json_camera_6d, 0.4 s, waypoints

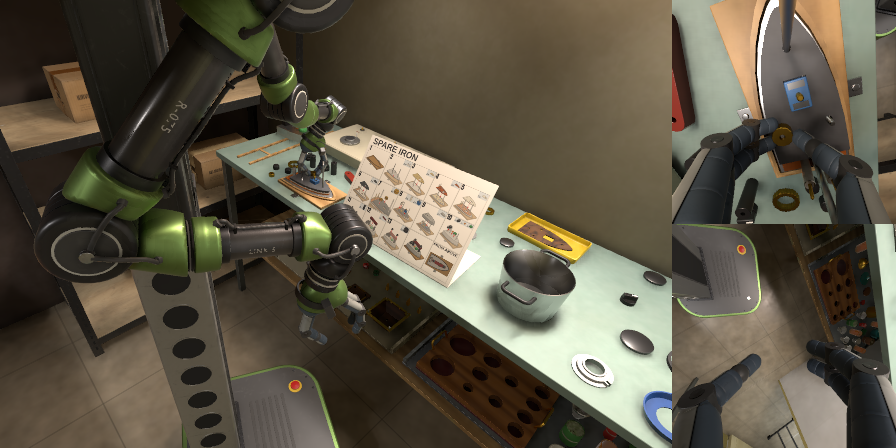R 3 205 782, 25 72 65, 90 -41 11, 49, tips 0 -34 146, 12 32 147, -12 32 147. L -84 -192 1487, -3 81 59, -93 20 -32, 15, tips 0 17 145, 12 -15 146, -12 -15 146. Base. Camera 775, 4 -81 -59
{"right": {"position": [0.003, 0.205, 0.782], "rotation": [-0.349, -0.560, 0.752, 0.904, -0.412, 0.113], "gripper": 0.049, "thumb": [0.000, -0.034, 0.146], "index": [0.012, 0.032, 0.147], "middle": [-0.012, 0.032, 0.147]}, "left": {"position": [-0.084, -0.192, 1.487], "rotation": [0.377, 0.556, -0.741, -0.926, 0.199, -0.322], "gripper": 0.015, "thumb": [0.000, 0.017, 0.145], "index": [0.012, -0.015, 0.146], "middle": [-0.012, -0.015, 0.146]}, "base": [0.000, 0.000, 0.000]}

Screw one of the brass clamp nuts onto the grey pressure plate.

{"right": {"position": [0.003, 0.204, 0.782], "rotation": [-0.349, -0.562, 0.750, 0.905, -0.411, 0.113], "gripper": 0.050, "thumb": [0.000, -0.034, 0.146], "index": [0.012, 0.033, 0.147], "middle": [-0.012, 0.033, 0.147]}, "left": {"position": [-0.084, -0.192, 1.486], "rotation": [0.714, 0.436, -0.548, -0.700, 0.404, -0.590], "gripper": 0.001, "thumb": [0.000, 0.013, 0.144], "index": [0.012, -0.011, 0.145], "middle": [-0.012, -0.012, 0.145]}, "base": [0.001, 0.000, 0.000]}
